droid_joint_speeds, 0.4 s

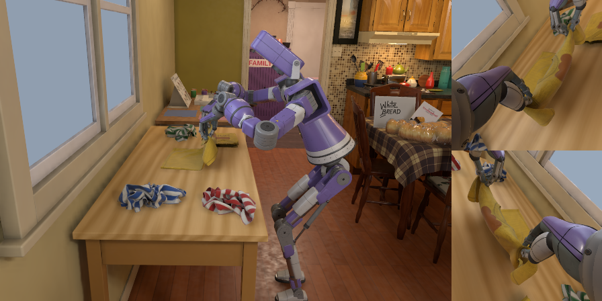R joints 90 51 -53 120 64 -77 27, 504 -126 966, 0 1 -100, 84 55 0, 0, tips 16 43 122, 21 58 125, 5 58 124, -13 54 122. L joints 89 50 -51 120 63 -79 27, 503 128 968, 0 0 -100, -84 54 0, 0, tips 17 -46 122, 22 -59 126, 5 -52 123, -12 -51 122. Torso joints 393. Base. Camera 463 1864 1450, -2 -95 -30, -100 2 2

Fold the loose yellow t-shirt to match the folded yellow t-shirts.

[-0.19, 0.18, 0.00, 0.35, -0.12, 0.06, 0.19, 1.00, 0.000, 0.000, 0.000, 0.000, 0.000, 0.000, 0.000, 0.000, 0.000, 0.000, 0.000, 0.000, -0.20, 0.16, 0.00, 0.34, -0.12, 0.05, 0.19, 1.00, 0.000, 0.000, 0.000, 0.000, 0.000, 0.000, 0.000, 0.000, 0.000, 0.000, 0.000, 0.000, 0.000, 0.000, 0.000, 0.000]
